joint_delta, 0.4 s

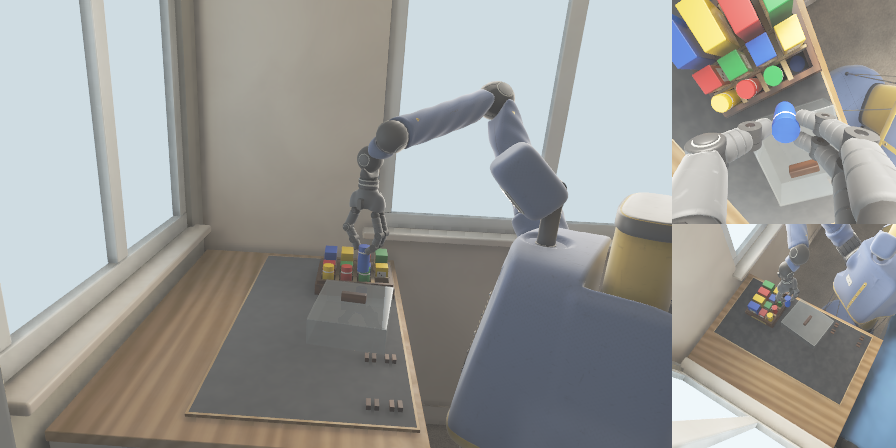R joints 147 28 -117 122 -65 43 -3, 570 -76 196, 0 1 -100, -100 -8 0, 25, tips 0 -25 176, 15 23 178, -15 23 178. Torso joints 390. Base. Camera -148 1041 672, 57 -77 -30, -79 -61 4

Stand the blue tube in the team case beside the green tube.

R521567458542474489445485t500515495i500489497m500488496 B500500500
